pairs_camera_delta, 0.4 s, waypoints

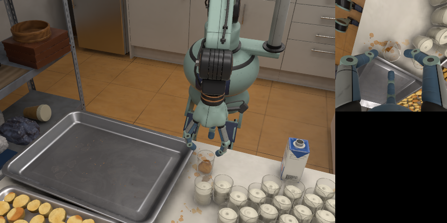R 113 92 922, -1 82 58, -35 54 -77, 66, tips 0 -41 146, 36 20 146, -35 20 146. Camera 720, 1 -82 -58

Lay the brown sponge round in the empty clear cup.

position x=+0 y=-11 z=-8 rotation rx=+0.1 ry=+0.0 rz=+0.0 grip=+1 thumb thumb_x=+0 thumb_y=+0 thumb_z=+0 index index_x=+0 index_y=+0 index_z=+0 middle middle_x=+0 middle_y=+0 middle_z=+0
